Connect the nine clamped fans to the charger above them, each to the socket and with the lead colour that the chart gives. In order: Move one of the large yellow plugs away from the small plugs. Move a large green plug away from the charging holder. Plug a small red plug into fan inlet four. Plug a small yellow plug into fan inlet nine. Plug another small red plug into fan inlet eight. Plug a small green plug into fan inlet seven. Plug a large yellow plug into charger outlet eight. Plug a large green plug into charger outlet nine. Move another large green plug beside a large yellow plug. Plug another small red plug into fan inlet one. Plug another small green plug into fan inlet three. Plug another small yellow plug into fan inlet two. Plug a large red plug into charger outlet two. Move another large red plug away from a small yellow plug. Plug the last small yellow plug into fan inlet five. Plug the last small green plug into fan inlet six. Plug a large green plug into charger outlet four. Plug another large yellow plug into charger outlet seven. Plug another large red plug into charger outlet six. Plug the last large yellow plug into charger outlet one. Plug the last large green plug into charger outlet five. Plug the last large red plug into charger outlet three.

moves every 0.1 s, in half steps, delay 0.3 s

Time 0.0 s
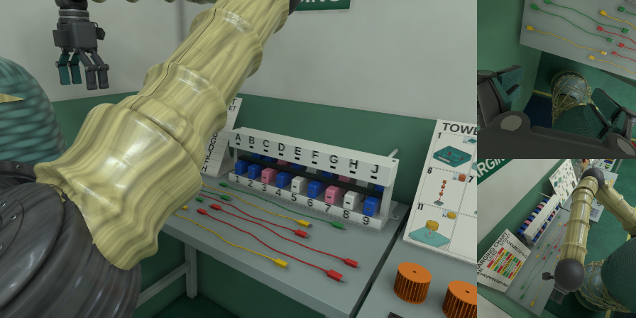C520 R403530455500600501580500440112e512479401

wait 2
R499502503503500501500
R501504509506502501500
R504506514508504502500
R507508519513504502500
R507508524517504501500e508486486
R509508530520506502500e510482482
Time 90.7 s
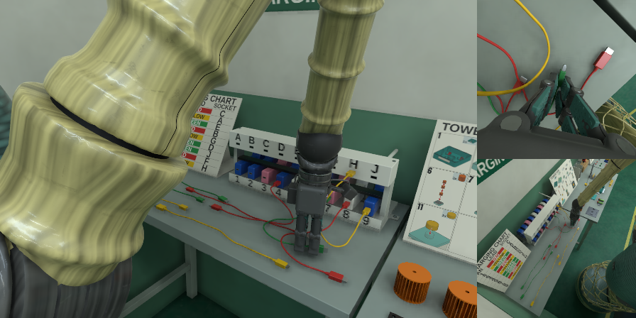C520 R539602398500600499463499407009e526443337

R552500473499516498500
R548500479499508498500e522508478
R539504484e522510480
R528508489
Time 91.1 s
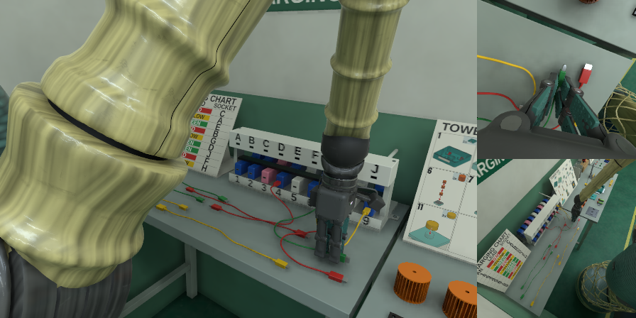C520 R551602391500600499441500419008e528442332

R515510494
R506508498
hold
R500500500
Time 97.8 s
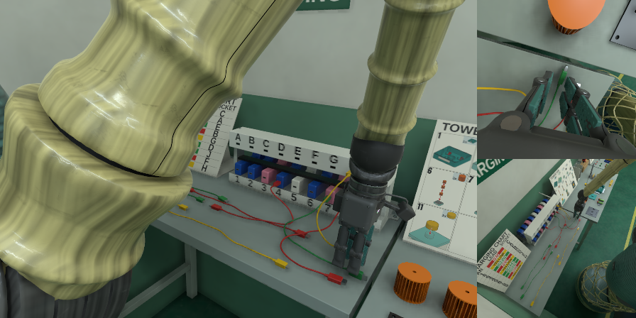C520 R556601384495600503438499422025e534444319

hold
hold
R500496504
R503492507502500499500
R506492509
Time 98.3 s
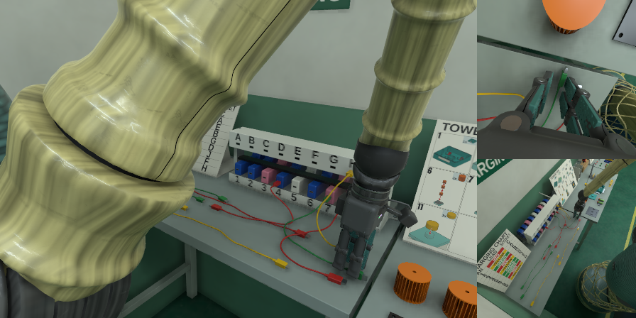C520 R557602384494600505436499423025e537446318

R506494509
R506496509
R506496509
R508498510
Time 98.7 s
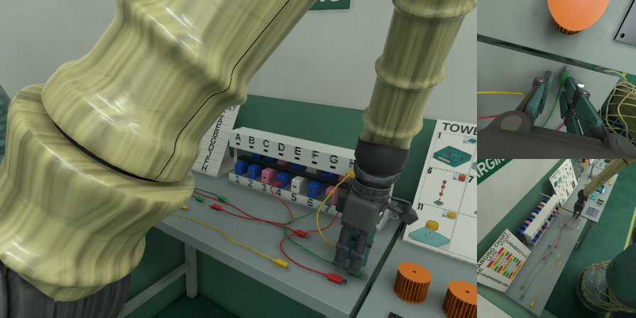C520 R557601385494600505436500423025e537446317

R508502510
R506506510
R505506507
R501504504
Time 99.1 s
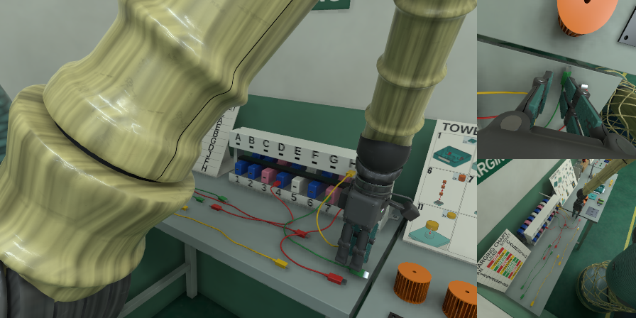C520 R559601387494600505436500423025e537446318

R501502502
hold
hold
hold
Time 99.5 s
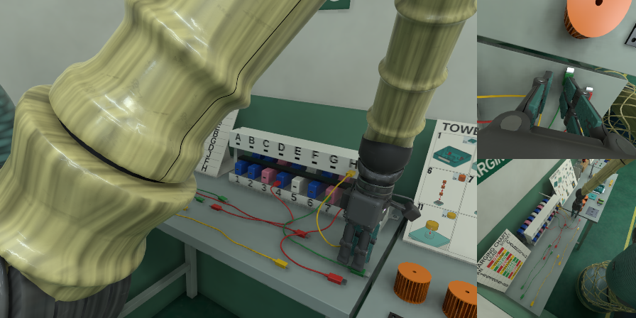C520 R560602389494600505436500423025e538447319

hold
R497496499
R495492498497500499505
R489488494494500496500
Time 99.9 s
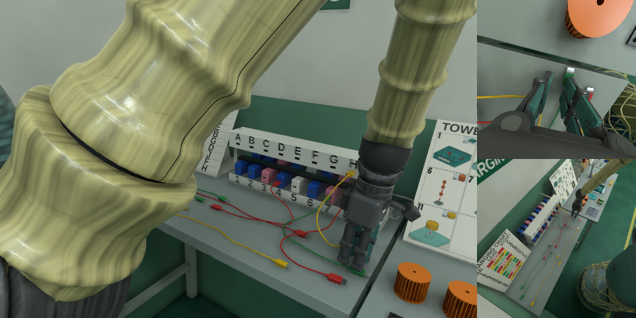C520 R560602389494600505436500423025e539447319

R481488490493500492506
R480492488494502490500e458476530
R485498489494502491500e468484528
R493500494497500497500e483492517
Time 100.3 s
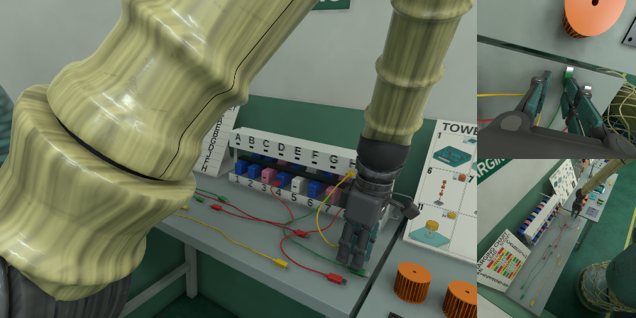C520 R559601388495600503436499423030e536446321

R497500499e494498507
hold
hold
hold
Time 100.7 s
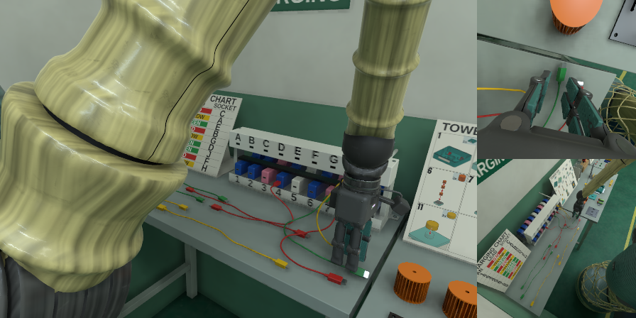C520 R556600386500600500436500423031e529442326

hold
hold
hold
hold
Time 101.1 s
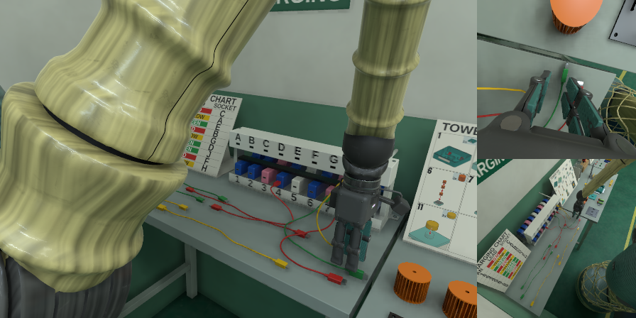C520 R556600386500600500436500423031e529442326

R496500495500494500495
R494502490501486502490
R492506486501484504500
R493510488501484504500
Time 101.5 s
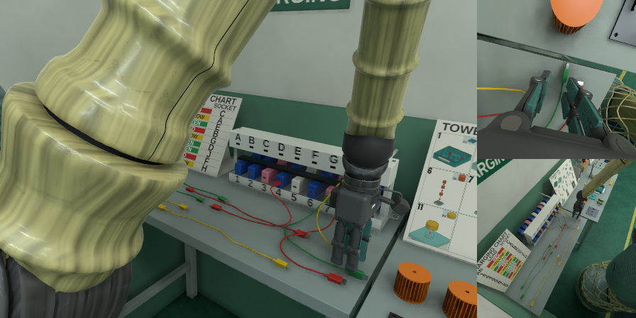C520 R556600386500600500436500423031e529442326

R495514493501490502500
R497516497501496502500
R497514499
R500510500e508506503
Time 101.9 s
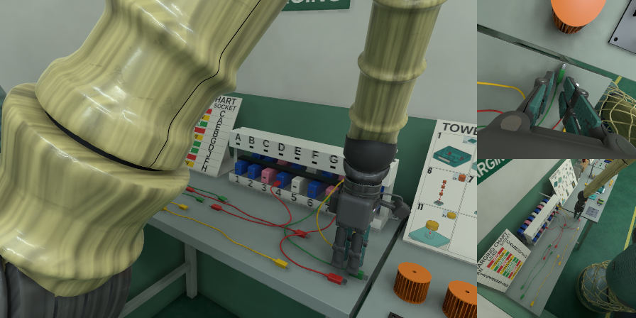C520 R555601384498600500445499417021e532443322

Re504504500
hold
hold
hold
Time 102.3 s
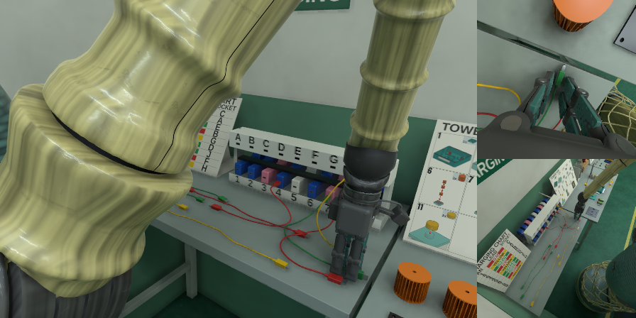C520 R555604383497600501446499416021e534445323

R499500498500500500487
hold
R498500501502500499500
R498500501
R498500501500500500497
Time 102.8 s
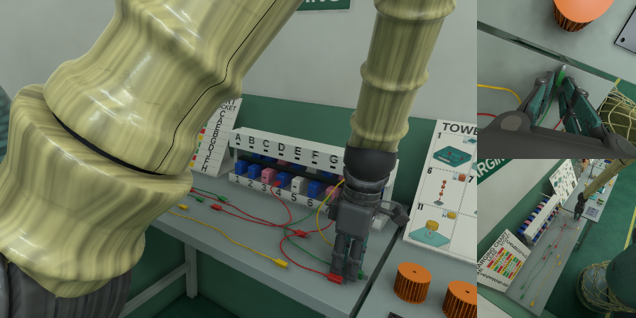C520 R555604383497600501446499416021e534445323

hold
hold
R500492500500502500500
R499482498500504500500
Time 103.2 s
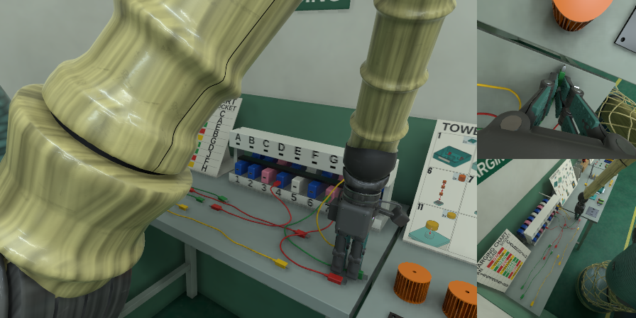C520 R554604383497600501446500416008e534445323

R499464496499510498500
R498450494499518498500e470474469
R497438488500526500500e461468455
R497434477501536502500e450462455
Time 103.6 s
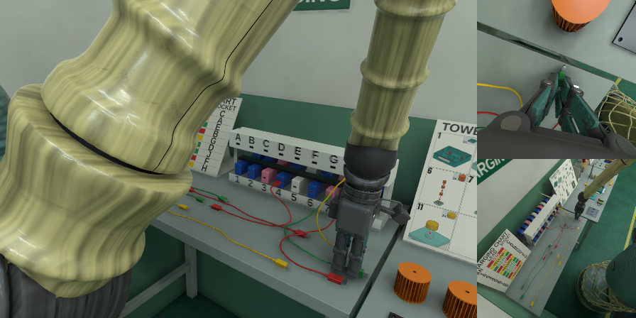C520 R555603383497600501445500417008e533444321

R497440465500546500500e440460462
R499454455500552500500e441464470
R503472443500556500500e438468490
R505490438498556501500e438470516
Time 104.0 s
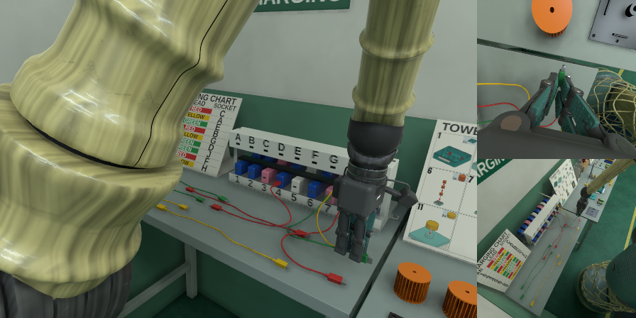C520 R554590380498600502430500429008e524437313

R505512442498548501500e457482528
R500530452498536501500e487496527
R499544460498526501500e511506528
R498554468499518498500e525514531
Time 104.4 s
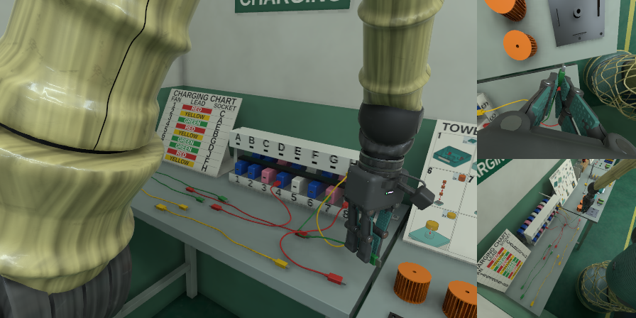C520 R555584367499600503406500467008e509429312

R499554481499510498500e532518537
R496552489500506500500e534522538
R499544496e530520533
R499536498e526520526
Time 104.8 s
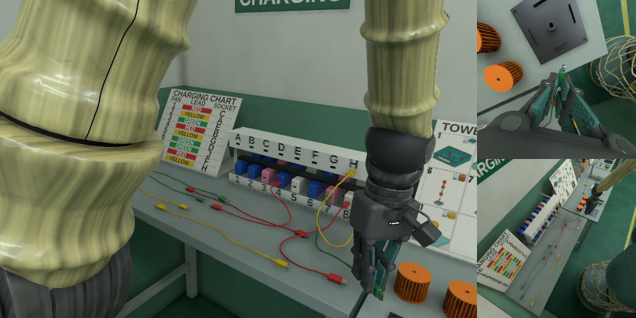C520 R555592359500600503401500483008e512430316

R498522501e517514517
R498512501e510506509
Re504502505
hold
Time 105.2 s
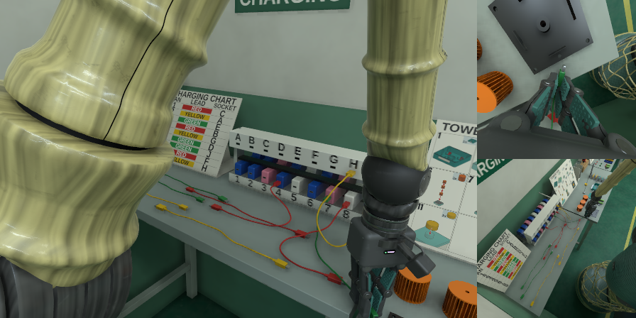C520 R554602358499600503401500486008e519435323

hold
R498500501500500500507
hold
hold
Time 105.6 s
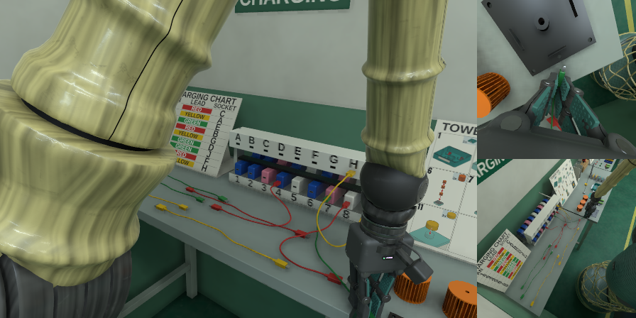C520 R554604358500600503401500486008e520436324

R500498500
R500498500500500500504
R498494501
R496490500497500499509
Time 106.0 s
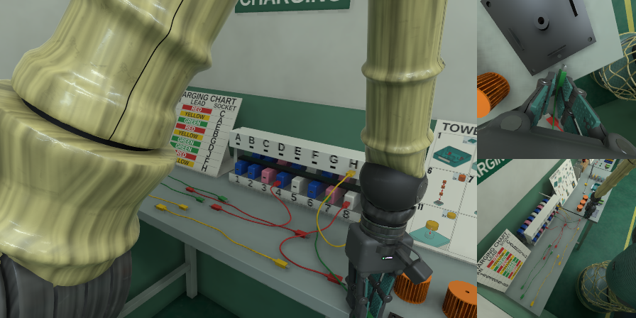C520 R554604358500600503401500486015e520436325

R489484500
R485480500496500500505
R485482500496500500500e475488503
R487490499496500500500
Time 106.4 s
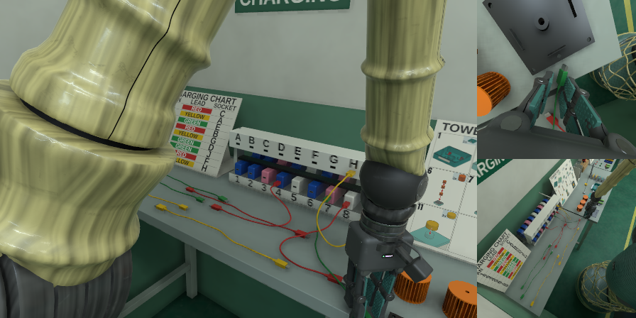C520 R554603358500600502401500486028e519435325

R491496499
hold
hold
hold
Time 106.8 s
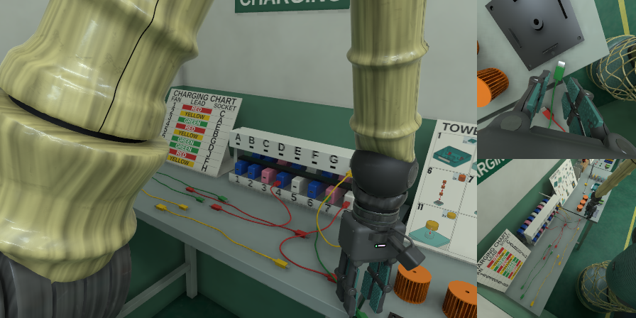C520 R551600358500600499401500486034e513432326

hold
hold
hold
R501508497500496500494
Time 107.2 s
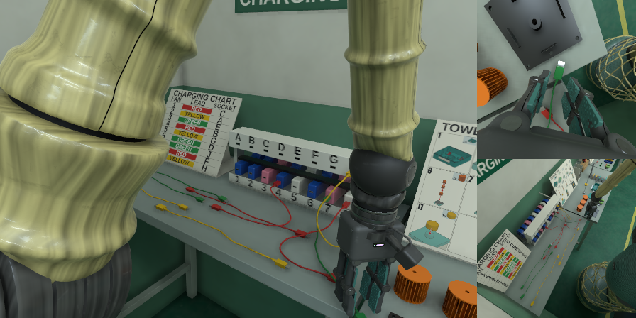C520 R551600358500600499401500486034e513432326

R503518497500492500500
R503522497
R500520500
R498514501
